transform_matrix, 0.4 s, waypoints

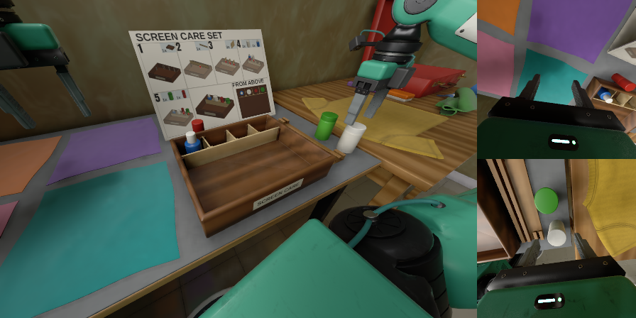R 249 -519 103, 0 0 -100, -13 -99 0, 71. L 520 55 159, -1 0 -100, 3 -100 0, 66. Base. Head -36 40. Camera 122 -51 279, 62 -44 -65, -58 -81 0
right matrix: 0.992 -0.128 -0.005 0.249 -0.128 -0.992 -0.001 -0.519 -0.005 0.001 -1.000 0.103; gripper: 0.071
left matrix: 0.999 0.032 -0.015 0.520 0.032 -0.999 0.004 0.055 -0.015 -0.005 -1.000 0.159; gripper: 0.066
base: 0.000 0.000 0.000
head: -0.620 0.700

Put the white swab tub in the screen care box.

right matrix: 0.992 -0.129 -0.004 0.247 -0.129 -0.992 -0.004 -0.522 -0.004 0.005 -1.000 0.101
left matrix: 0.999 0.032 -0.014 0.520 0.032 -0.999 0.004 0.055 -0.014 -0.004 -1.000 0.159
